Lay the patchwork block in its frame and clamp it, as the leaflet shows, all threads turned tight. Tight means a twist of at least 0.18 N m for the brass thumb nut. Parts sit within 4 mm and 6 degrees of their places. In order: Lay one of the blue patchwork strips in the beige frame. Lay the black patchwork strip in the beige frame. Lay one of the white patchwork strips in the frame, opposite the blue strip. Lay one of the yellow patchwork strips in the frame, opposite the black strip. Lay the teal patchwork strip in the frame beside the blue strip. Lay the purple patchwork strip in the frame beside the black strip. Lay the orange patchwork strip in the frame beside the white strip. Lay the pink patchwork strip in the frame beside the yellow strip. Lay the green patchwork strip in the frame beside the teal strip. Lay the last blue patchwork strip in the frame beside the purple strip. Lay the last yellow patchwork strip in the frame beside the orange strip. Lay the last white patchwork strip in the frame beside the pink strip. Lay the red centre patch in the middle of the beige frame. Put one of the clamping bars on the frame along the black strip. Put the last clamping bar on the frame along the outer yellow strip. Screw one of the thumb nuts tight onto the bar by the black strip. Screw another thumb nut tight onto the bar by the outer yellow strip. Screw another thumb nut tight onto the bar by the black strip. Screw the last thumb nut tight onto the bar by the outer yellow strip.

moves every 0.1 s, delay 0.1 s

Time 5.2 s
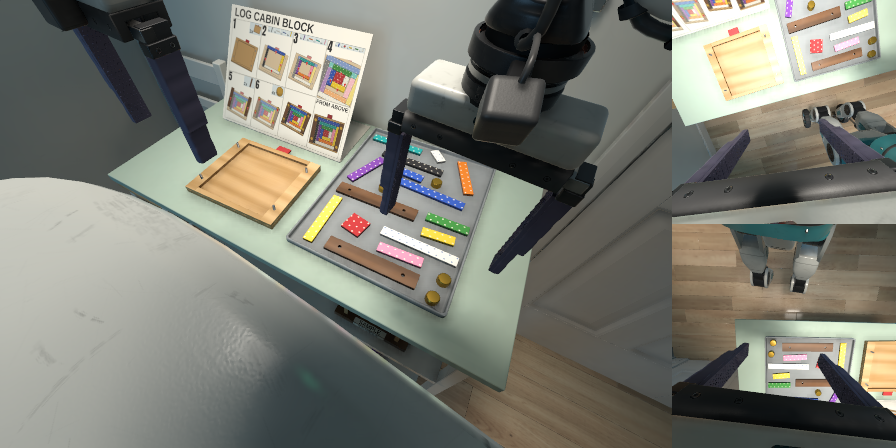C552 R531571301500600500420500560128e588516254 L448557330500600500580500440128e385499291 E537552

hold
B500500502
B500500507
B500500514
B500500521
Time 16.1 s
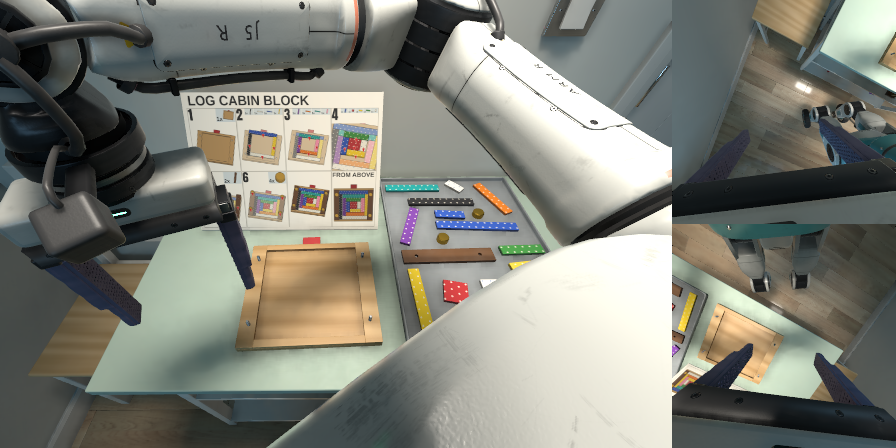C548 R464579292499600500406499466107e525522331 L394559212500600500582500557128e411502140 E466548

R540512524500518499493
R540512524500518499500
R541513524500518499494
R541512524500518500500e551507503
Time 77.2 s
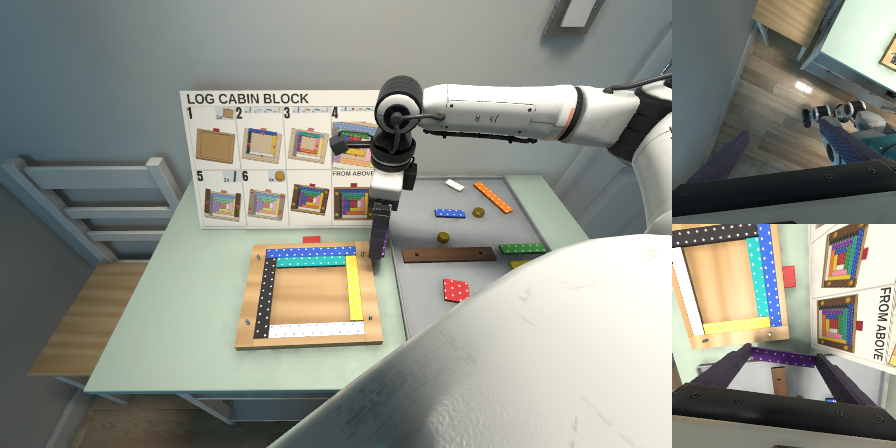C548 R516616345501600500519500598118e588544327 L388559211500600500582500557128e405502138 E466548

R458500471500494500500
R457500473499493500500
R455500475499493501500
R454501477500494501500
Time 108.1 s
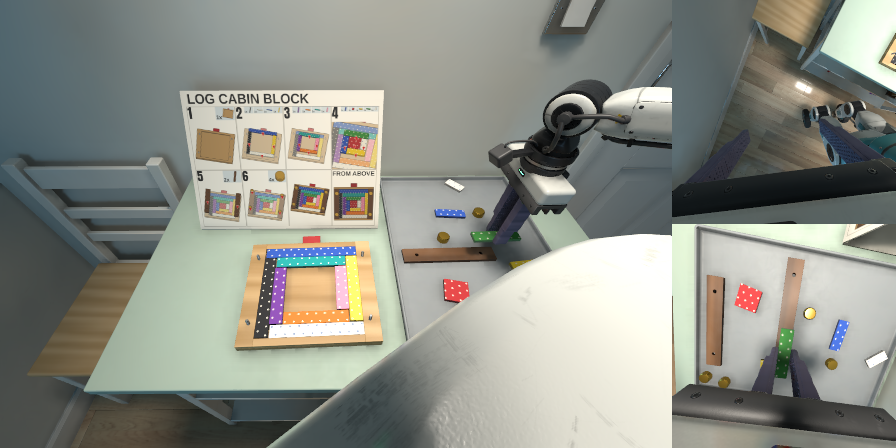C548 R575616344500600500496500600022e622528287 L388559211500600500582500557128e405502138 E466548

R446501492
R446500492
R447500492
R447500492
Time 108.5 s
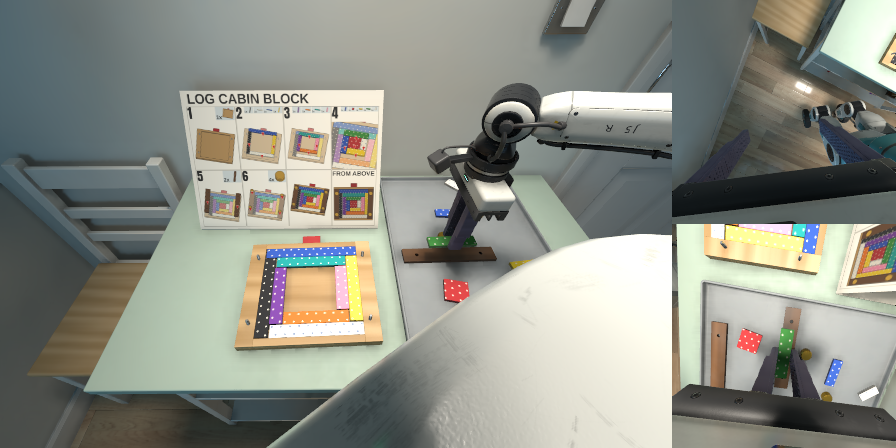C548 R551616340500600500496500600022e616534300 L388559211500600500582500557128e405502138 E466548

R447500493
R446500493
R446500493e461518535
R447500492
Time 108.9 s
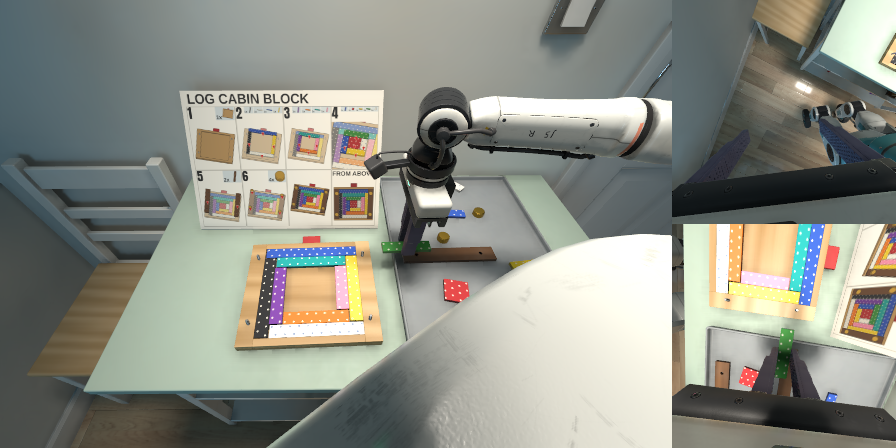C548 R528616337500600500496500600022e603543316 L388559211500600500582500557128e405502138 E466548

R447500492
R447500492
R447500493
R448501492
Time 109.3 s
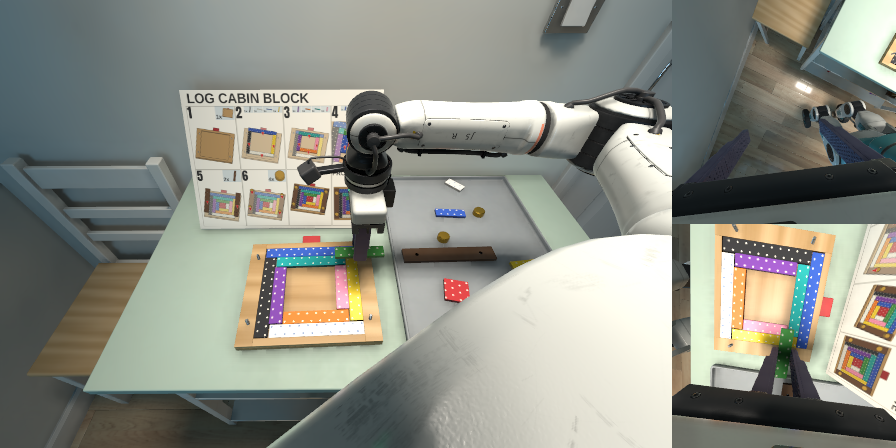C548 R505616333500600500496500600022e582550329 L388559211500600500582500557128e405502138 E466548

R453505493
R460508494
R474511496
R487512498
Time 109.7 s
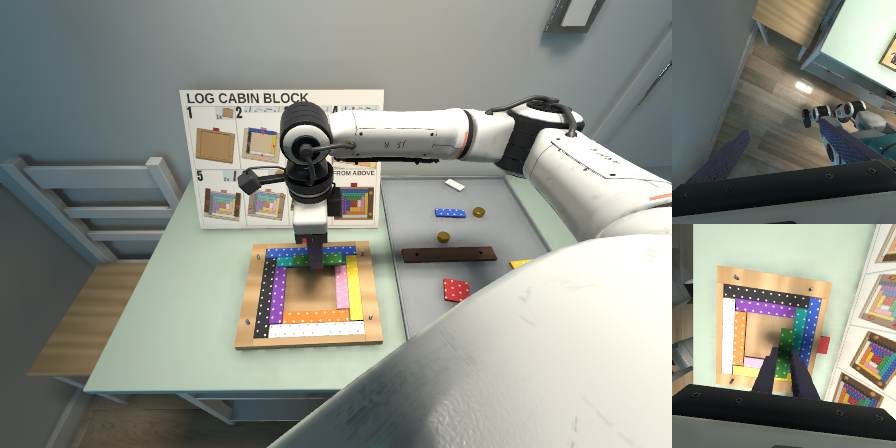C548 R486618330501600500495500600022e562554334 L388559211500600500582500557128e405502138 E466548

R495509500
R499504500
R500501500
hold
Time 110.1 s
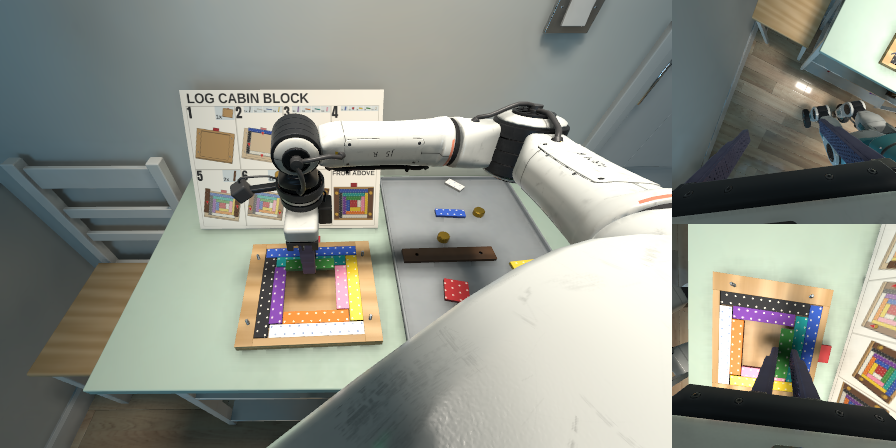C548 R483621330500600500495500600022e558556334 L388559211500600500582500557128e405502138 E466548

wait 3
R500504500500499500500
R500508500
R500510500
R499509500
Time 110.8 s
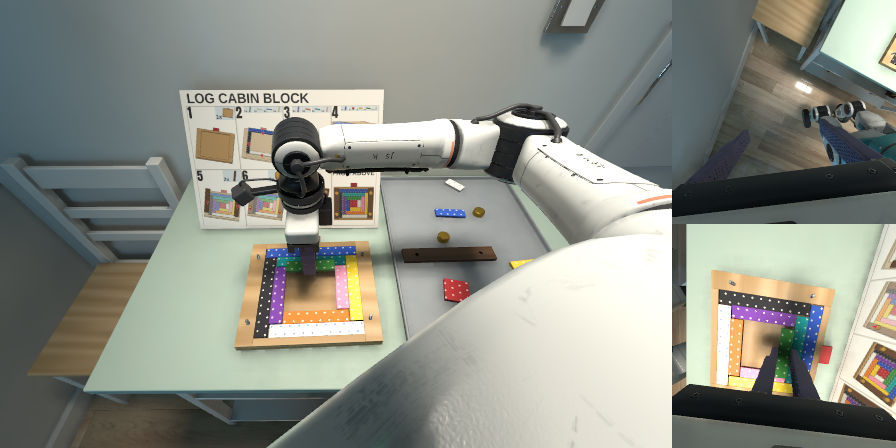C548 R482625330500600500495500600022e557559334 L385561212500600500582500557128e402505139 E466548

R499508500
R500506500
R500504500
R500502501
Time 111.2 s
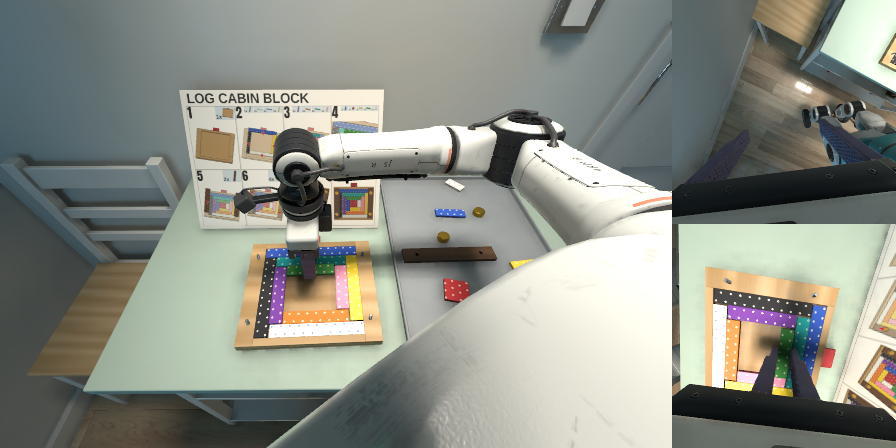C548 R483626330500600500495500600022e558558334 L388559211500600500582500557128e405502138 E466548

R500501501
R500500501
R500500501
hold
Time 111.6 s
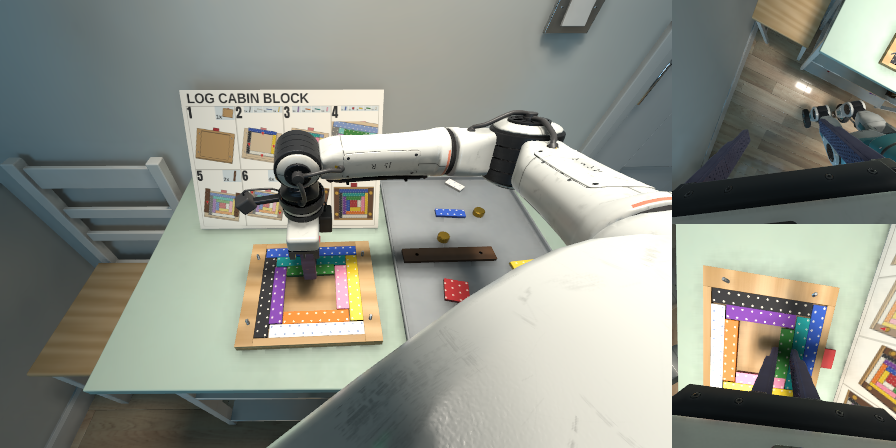C548 R483627330500600500495500600022e558559334 L388559211500600500582500557128e405502138 E466548

hold
R500500500500500500510
R500500500500500500509
hold
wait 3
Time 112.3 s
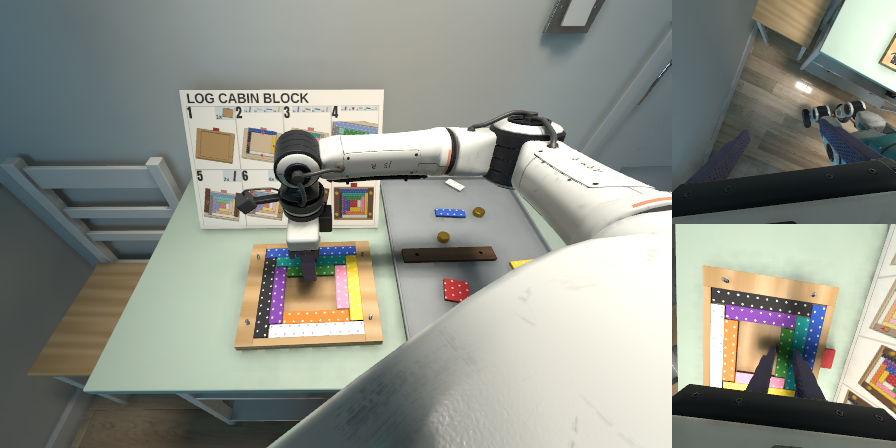C548 R483627331500600500495500600031e558559334 L388559211500600500582500557128e405502138 E466548

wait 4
R500492500
R502483501
R508478505
R518478510500501500500
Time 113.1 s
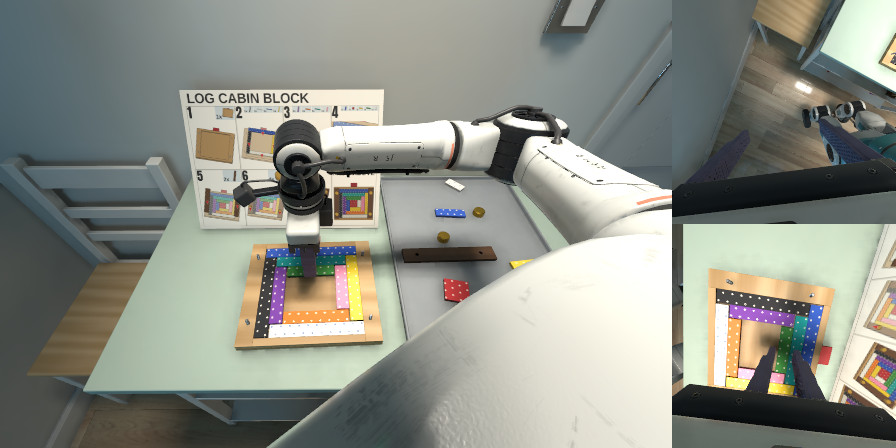C548 R484622331500600500495500600031e559557334 L388559211500600500582500557128e405502138 E466548

R530482516
R541489521500502500500
R546495524e543487489
R548499524500502499500e542488486
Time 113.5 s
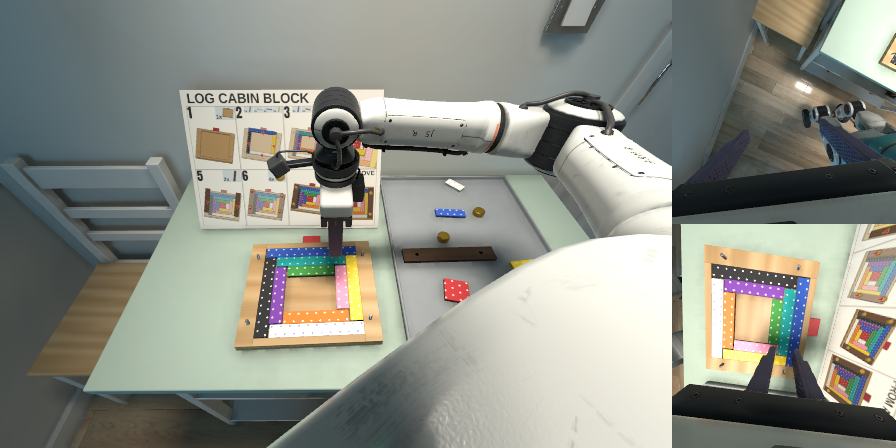C548 R498616339499600500497500600031e571552333 L388559211500600500582500557128e405502138 E466548

R549500525500502499500e539489484
R549500525e535489483
R548500525500502500500
R549501526500502500503
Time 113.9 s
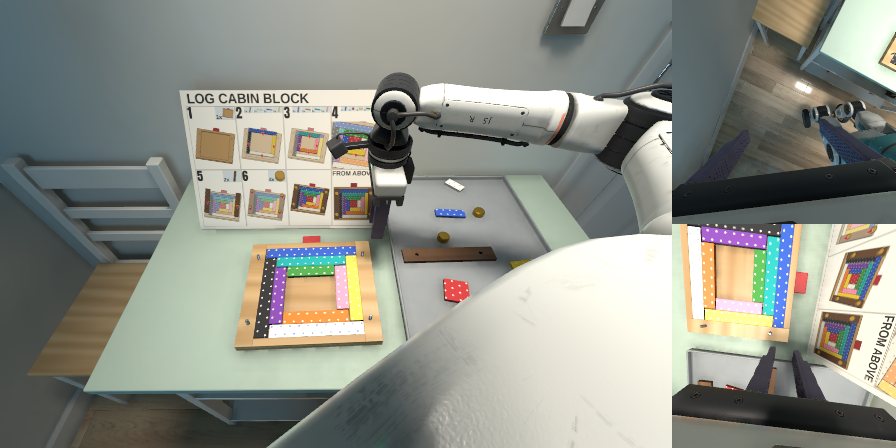C548 R519616350500600500499500600031e589547326 L388559211500600500582500557128e405503138 E466548

R549501525500502499500
R548500525500502499500
R548500525500502500500
R549500525500502500500
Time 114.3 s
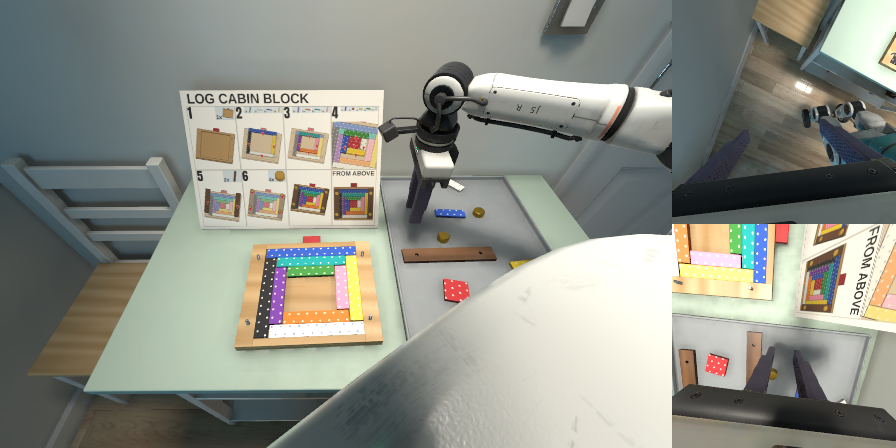C548 R540616361500600500502500600034e600543318 L388559211500600500582500557128e405503138 E466548

R548502525
R545506524500502499500
R537512520
R526517514501501500500
